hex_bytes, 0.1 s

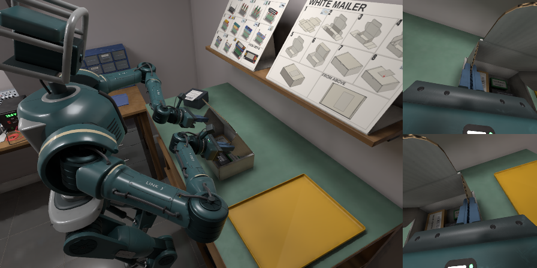R 67 556 634, 83 43 34, 36 4 -93, 2. L -26 556 834, 81 43 39, 45 -4 -89, 2. Base. Camera 703, -5 61 79, 100 8 0

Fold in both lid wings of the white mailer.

79C8077E980B8BF804FFF7A27F17FF7EF8DA7FBFF5800800800
